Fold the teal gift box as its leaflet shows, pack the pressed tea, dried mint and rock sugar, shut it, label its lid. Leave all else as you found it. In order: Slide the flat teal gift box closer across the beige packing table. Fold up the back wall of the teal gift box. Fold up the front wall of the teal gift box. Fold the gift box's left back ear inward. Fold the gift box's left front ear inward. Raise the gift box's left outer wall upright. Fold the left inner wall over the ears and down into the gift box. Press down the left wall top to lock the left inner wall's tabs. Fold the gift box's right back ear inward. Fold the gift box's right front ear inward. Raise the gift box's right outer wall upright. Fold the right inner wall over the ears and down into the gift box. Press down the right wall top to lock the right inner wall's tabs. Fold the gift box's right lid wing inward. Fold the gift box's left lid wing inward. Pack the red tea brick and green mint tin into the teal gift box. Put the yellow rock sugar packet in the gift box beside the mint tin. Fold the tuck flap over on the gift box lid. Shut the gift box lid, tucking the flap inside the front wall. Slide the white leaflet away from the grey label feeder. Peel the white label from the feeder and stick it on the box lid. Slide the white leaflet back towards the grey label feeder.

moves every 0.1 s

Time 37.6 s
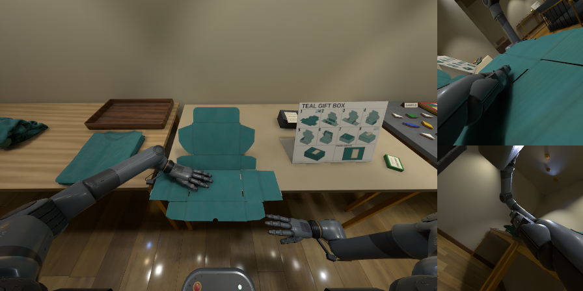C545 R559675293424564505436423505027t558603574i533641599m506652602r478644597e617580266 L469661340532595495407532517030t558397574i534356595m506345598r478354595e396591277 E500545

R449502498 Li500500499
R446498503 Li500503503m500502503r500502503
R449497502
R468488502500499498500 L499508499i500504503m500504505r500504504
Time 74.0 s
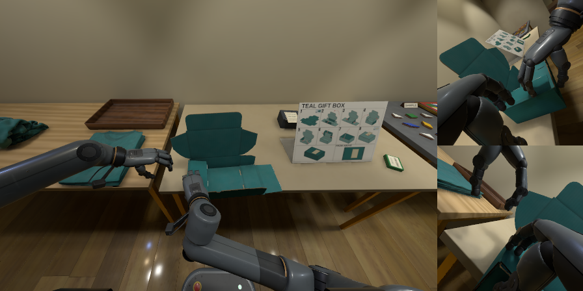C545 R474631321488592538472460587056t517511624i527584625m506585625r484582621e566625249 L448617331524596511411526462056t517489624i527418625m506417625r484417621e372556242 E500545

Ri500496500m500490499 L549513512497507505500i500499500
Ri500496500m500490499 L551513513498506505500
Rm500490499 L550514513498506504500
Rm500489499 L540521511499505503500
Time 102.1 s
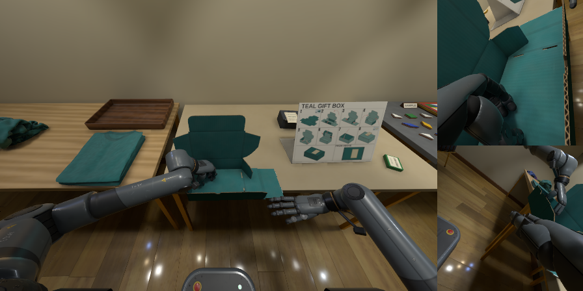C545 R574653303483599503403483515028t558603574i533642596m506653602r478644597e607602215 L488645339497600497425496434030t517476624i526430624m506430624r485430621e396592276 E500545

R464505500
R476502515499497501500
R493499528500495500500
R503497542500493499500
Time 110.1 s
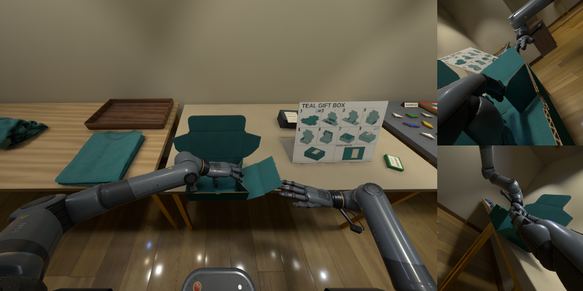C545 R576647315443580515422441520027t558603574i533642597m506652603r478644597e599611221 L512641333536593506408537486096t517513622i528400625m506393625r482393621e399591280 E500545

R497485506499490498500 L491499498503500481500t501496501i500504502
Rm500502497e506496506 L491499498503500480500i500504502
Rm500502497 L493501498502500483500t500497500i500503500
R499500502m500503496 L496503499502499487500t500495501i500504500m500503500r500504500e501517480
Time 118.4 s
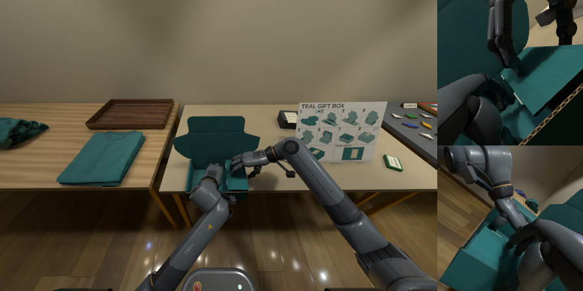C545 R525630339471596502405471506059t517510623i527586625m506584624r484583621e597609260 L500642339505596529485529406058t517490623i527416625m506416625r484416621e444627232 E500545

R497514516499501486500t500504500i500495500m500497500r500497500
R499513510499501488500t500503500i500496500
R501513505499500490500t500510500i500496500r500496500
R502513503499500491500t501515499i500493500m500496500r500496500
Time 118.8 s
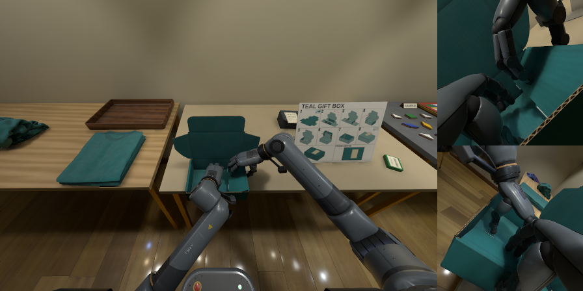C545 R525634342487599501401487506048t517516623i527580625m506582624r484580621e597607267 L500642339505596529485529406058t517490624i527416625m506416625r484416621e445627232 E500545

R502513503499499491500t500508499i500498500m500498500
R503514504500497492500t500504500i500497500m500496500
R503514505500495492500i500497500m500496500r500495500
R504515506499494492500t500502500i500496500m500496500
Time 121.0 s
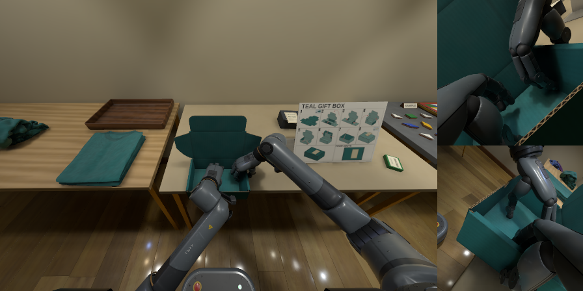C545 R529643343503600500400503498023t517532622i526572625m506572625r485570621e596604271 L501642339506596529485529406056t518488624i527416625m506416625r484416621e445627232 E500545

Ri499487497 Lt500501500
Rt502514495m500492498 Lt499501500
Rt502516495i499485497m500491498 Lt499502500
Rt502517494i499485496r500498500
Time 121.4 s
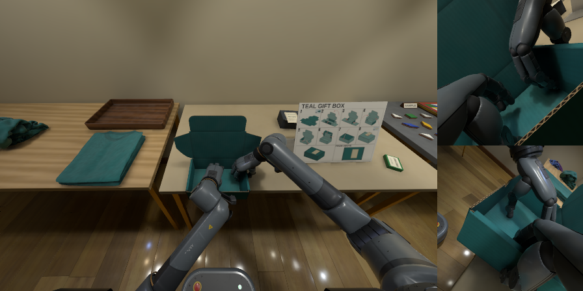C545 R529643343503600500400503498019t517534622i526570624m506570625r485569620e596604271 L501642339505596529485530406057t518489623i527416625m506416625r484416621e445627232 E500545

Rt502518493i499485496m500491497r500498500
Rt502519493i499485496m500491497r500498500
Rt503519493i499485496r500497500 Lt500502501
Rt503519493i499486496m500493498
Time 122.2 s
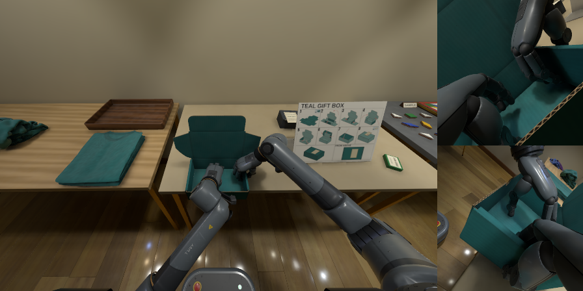C545 R530643343504600500400504498004t517540621i525561623m506561623r486562620e596604271 L500642339505596529485530406057t516489624i527416625m506416625r484416621e444627232 E500545

Rt504523489i499486495m500494498 L497514503
Rt504525489i499485495m500493498r500498500
Rt505526487i499484494m500492497r500497499 Lt501504501
Rt505528486 L498514503
Ri499483493m500491496
Rt505529485
Rt505530484i499482493 Lt501505500
Rt506531483m500491496
hold
Rt506533482i499481492m500490496r500498500
L498511503t500505500
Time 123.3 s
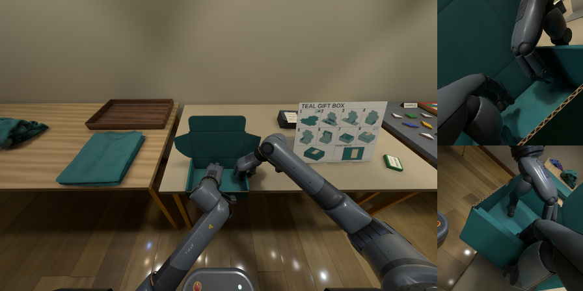C545 R530643343504600500400504498003t516540621i525560624m506560623r486560620e596604271 L500642339505596529485530406057t517490624i527416625m506416625r484416621e444627232 E500545

L498502503e488500505
R497500503r500497499 L497496503501501501500t500511499i500495499m500495500r500495500e479500513
R497500506 L495495504500506501500t500513499i501494500m500494500r499494500e472498519
R499500508500501500500 L494496503498509501500t500507500e471496520
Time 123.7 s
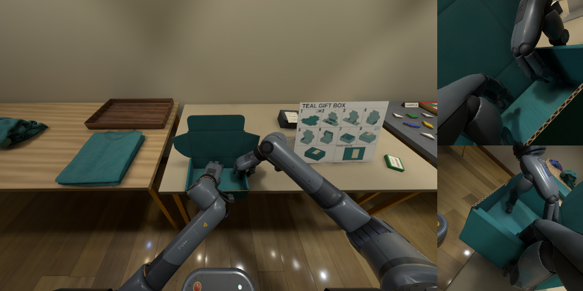C545 R529643344503600500400503498003t516540621i525560624m506560624r486560620e596604271 L499641339505596528479528406073t517500623i527411625m506411625r484411621e437626236 E500545

R500501513 L494498503497510502500t500499500i500498500e476495517
R500501518500502500500 L494500505497511503500t500496501
R500501520 L494501508496511503500t500496500
R500501519500502500500 L494501509496511502500
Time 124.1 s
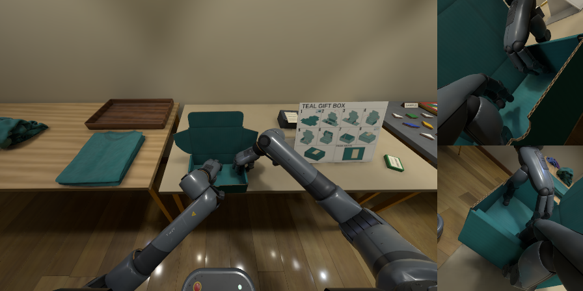C545 R529643351503600500400503500003t516540621i525560624m506560624r486561620e593603275 L497641342505598522464522409071t517497624i527410625m506410625r484410621e429625244 E500545

R501501518500502499500 L494500509496511502500
R501501514500502499500 L494500509496511502500
R500501510t507532482i499482492m500489494r500495498 L494500510495511502500
R500501506 L494501511495511502500
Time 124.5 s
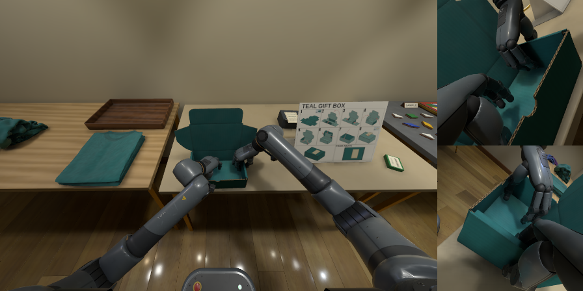C545 R530643356504600500400504501003t516540621i525559624m506560624r486561620e590601280 L495641345505599515450516415070t517496624i527410625m506410625r484410621e423622252 E500545

L494501511496511503500
L494501510496511503500
L494500508496511502500
L494500508496511502500
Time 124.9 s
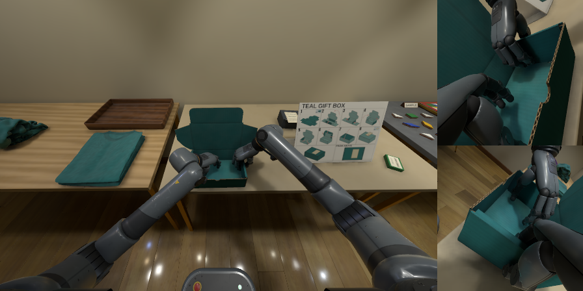C545 R530643356504600500400504501003t516540621i525559624m506560623r486561620e590601280 L492642349503600508434508425070t517497624i527410625m506410625r484410621e419617260 E500545

L495501507496511502500
L495500507496510502500
L494500505496510503500
L494501503496511503500
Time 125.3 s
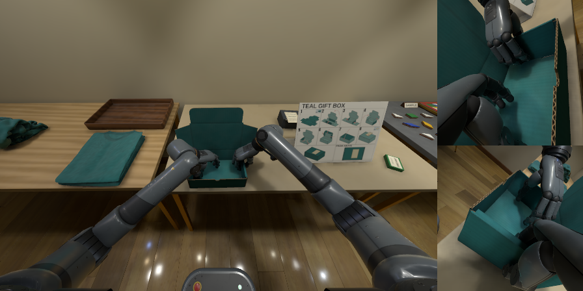C545 R530643356504600500400504502003t516540621i525559624m506560623r486561620e590601280 L489642351499600502423501436070t517497624i527410625m506410625r484410621e416613267 E500545

L494501502496511502500
L495500501496509502500
hold
L500500500
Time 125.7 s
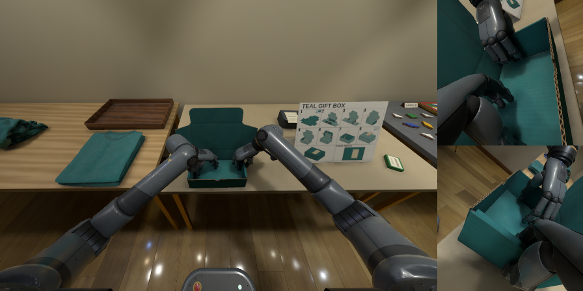C545 R530643356504600500400504502003t516540621i525559624m506560623r486561620e590601280 L488642351497600498417496444070t517497624i527410625m506410625r484410621e414610272 E500545

R500500500t508531483m500488495r500496499
hold
L499503499500499500500
L497511496500496500500
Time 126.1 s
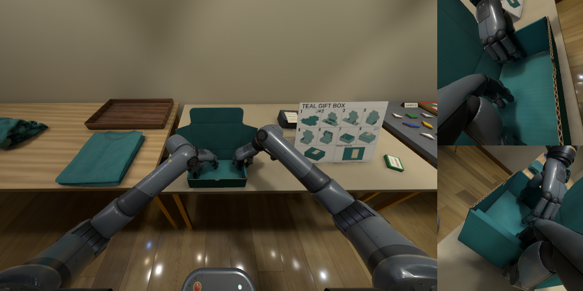C545 R530643356504600500400504502003t517540622i525559624m506560624r486561620e590601280 L488643351497600498417497444070t517497624i527410625m506410625r484410621e414610271 E500545

L496516494500495500500
L498514495
Rt504520492i499489496m500493497r500497499 L499513497
Rt501504499i500498500m500499500r500499500
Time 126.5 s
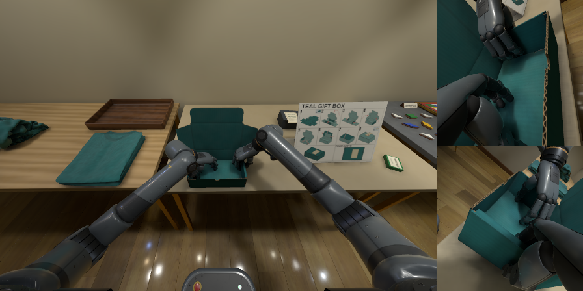C545 R530643357504600500400504502004t516539622i525560624m506560624r486561620e590601281 L487646351499600500420500440070t517497624i527410625m506410624r484410621e414612268 E500545

Rt500499500i500501500m500501500r500501500 Lm500501501
R500501501t500499500i500501500m500502500r500502500
Rt500499499i500502499m500502499r500503500 L499512498497500503500
Rm500502500
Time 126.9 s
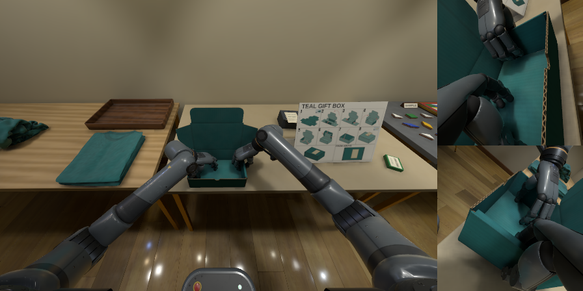C545 R530643357504600500400504502009t516537622i525562624m506563624r486563621e590601281 L487646351500600501420500440070t517496623i527410625m506410624r484410621e414612268 E500545

R500496501i500501500r500501500
R500485499500497500500t501500500r500499500
R499472497500496500500m500499500
R500461496t501500500i500498500m500498500
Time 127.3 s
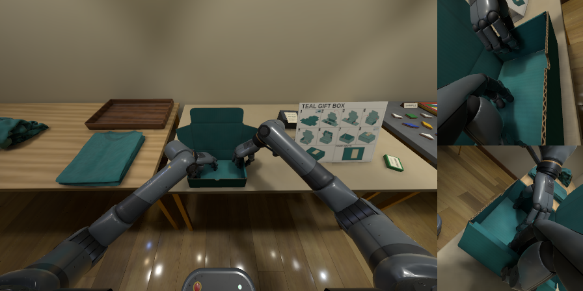C545 R529637356504600500400504499010t517536622i525563624m506563624r486563621e591600281 L487646351500600501420500440070t517496623i527411625m506410624r484410621e414612268 E500545

R500459496
R500470497 Lm500501502
R500484498t500499500 Li500499500
R501494501t500496501i500501500m500501500
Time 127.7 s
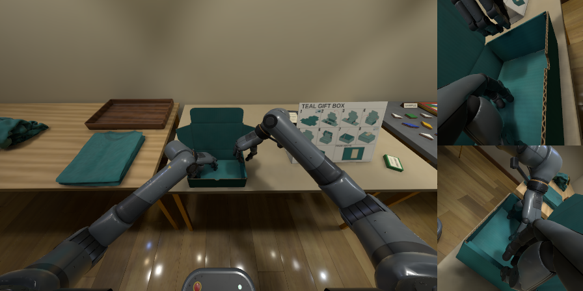C545 R529623354504600500400504498009t517536622i525561624m506562624r486563621e593596283 L487646351500600501420500440070t517496623i527411625m506410624r484410621e414612268 E500545

R500499502t500495501i500502500r500501500
Rt500496502m500502501 Lm500500502
Rt500501502i500497501m500497501r500496500 L498512498
Rt500503501
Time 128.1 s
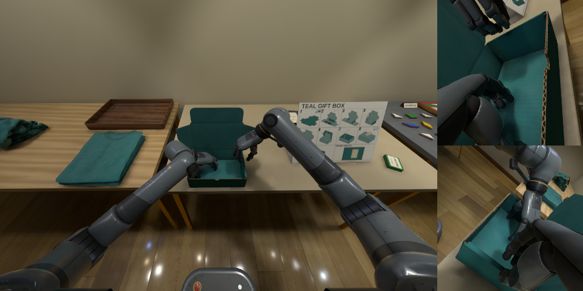C545 R529623354504600500400504498014t517532624i525562625m506563625r486563621e593596283 L487646351500600501420500440070t517496623i527411625m506410624r484410621e414612268 E500545

Rt500505500i500495500m500495500 Li500498500
Rt500506500i499493500m500494500r500496500
Rt500506500m500494500r500496500
Rt500505500i499494500m500494500r500496500
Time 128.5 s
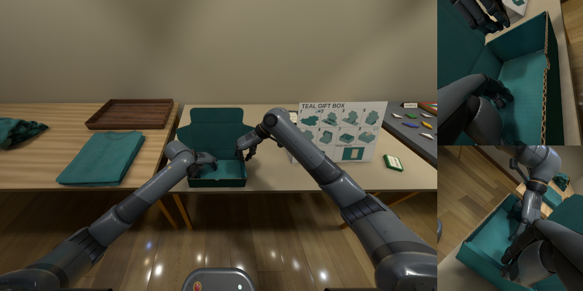C545 R529623354504600500400504498000t517539624i524554625m506554625r487556621e593596283 L487646351500600501420500440070t517496623i528410625m506410624r484410621e414612268 E500545

R500503502t500504498i500496498m500498499r500495500
R500507502t501516494i499489496m500495498
R500510501t504529486i499482492m500491496r500497500
R500510501t504526488i499484493m500492496
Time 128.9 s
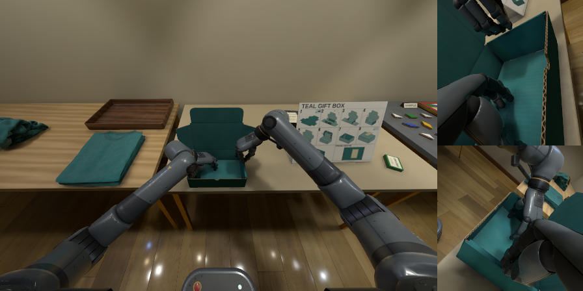C545 R529625354504600500400504498000t516544622i524551625m506551624r487552621e593597282 L487646351500600501420500440070t517496623i528410625m506410624r484410621e414612268 E500545

R500510501t503517493i499489495m500496498
R500510502t502508497i499494498m500498499
R501512502t501500500i500499500m500501501 Lm500500502
Rt501500499 Li500501500
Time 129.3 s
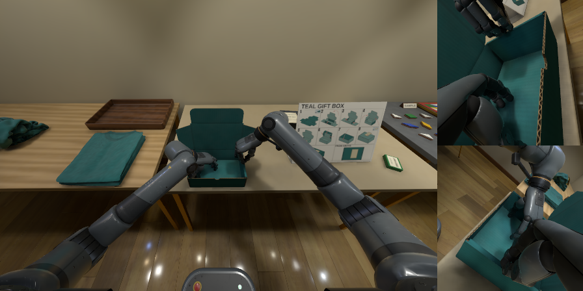C545 R529626354503600501400503498000t516541623i524550624m506550624r487552621e593597283 L487646351499600501420500440071t517496623i528409625m506409625r484410621e414612269 E500545

Ri500501500m500502501
hold
Rt500503499
Lm500502501
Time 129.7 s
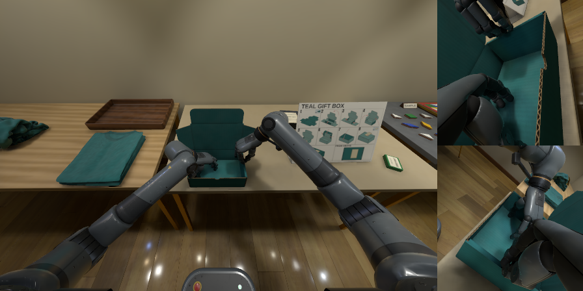C545 R529626354503600501400503498000t515540623i524550624m506550623r487552621e593597283 L487646351500600501420500440071t517496623i528410625m506409625r484410621e414612269 E500545

R502507502t500502499i500502500
R502492502t500495500i501509502m500509502r499507501
R505478502500501501500t500483501i502520502m500517502r499512501 Lm500502502
R514476501501506506500t500477501i502523501m500518500r498522501
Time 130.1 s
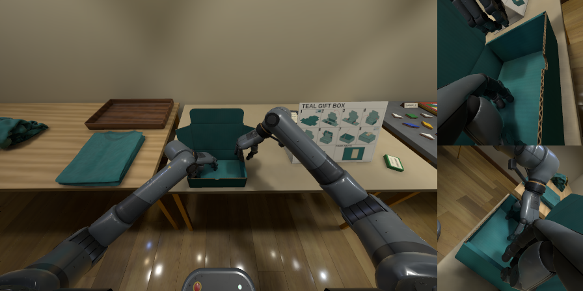C545 R530620354502600501400502500016t515531623i525564626m506562625r486560622e594596282 L487645351500600501420501440070t517496623i527411625m506410624r484410621e414612268 E500545

R524485499501510511500m500515499r498517500
R530492499501512514500i501508499m500510500r499510499
R531493500501513514500t501497500r500504499
R529493503501513514500
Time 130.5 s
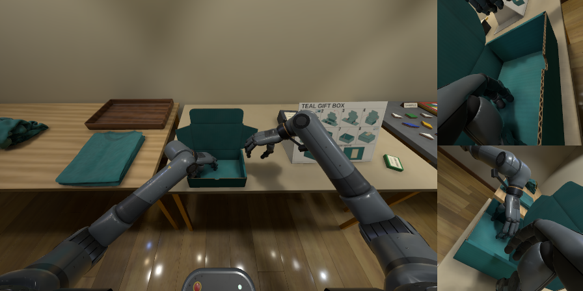C545 R542616353482598505403482518041t516517623i526576625m506575625r485575621e601599272 L487645351500600501420500440070t517496623i527410625m506411625r484410621e413612268 E500545

R528493508502513514500
R527493514503512514500
R526493519504512513500t501501500i500499500
R525492523505512513500 Lm500500502
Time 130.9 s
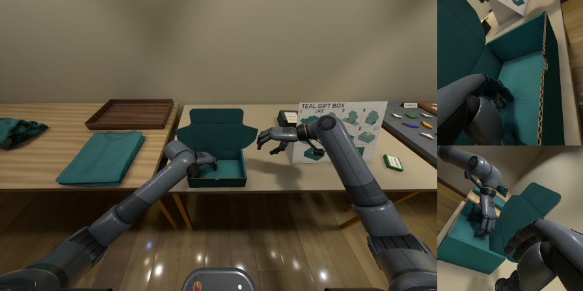C545 R552612358466593513412464531041t517518623i526576625m506575625r485575621e602602264 L487645351500600501420500440070t517496623i527410625m506410625r484410621e414612268 E500545

R524492525505512512500t500501500
R519494528504511511500
R511495533503508508500
R498498541502505504500
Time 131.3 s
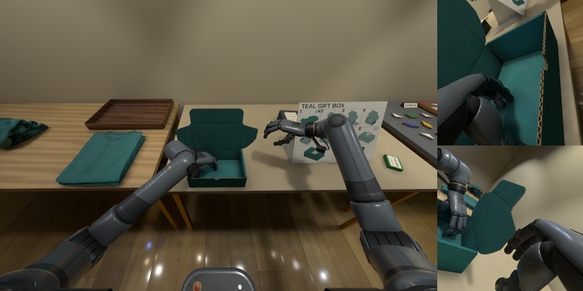C545 R560608372454585526426447542040t517518623i526575625m506575625r485575621e600604266 L487645351499600501420500440070t517496623i527410625m506410625r484410621e413612268 E500545

R485500543501502501500
R471502526
R466501503 Lm500499502
R479501478501498501500
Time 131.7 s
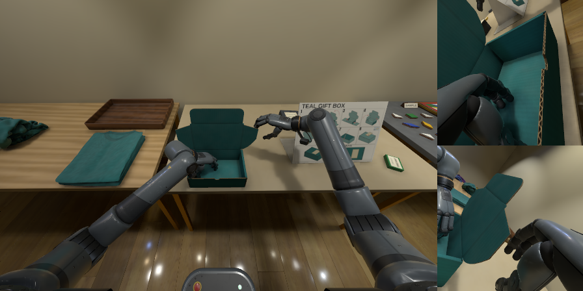C545 R549608379454585526426447542040t517518623i526575625m506575625r485575621e594603275 L487645351500600501420501440070t517496623i527410625m506410625r484410621e414612268 E500545

R495502463502495503500
R501505462501492503500
R496506469501491503500
R489505478500490502500
